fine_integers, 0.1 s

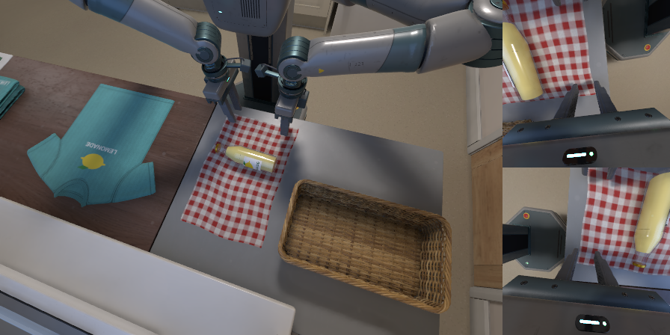R 409 70 798, 0 14 -99, 100 -2 0, 40. L 411 249 800, 0 0 -100, -100 1 0, 40. Base. Camera 818 319 1437, -34 -19 -92, -32 94 -7
40893,7015,79841,-21693,-21288,-1499,4025,41071,24851,79975,-22061,22351,-67,3965,0,0,0

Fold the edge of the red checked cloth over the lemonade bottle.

40896,7031,79553,-21697,-21289,-1491,4025,41036,24838,79625,-22056,22348,-63,3965,10,1,-1
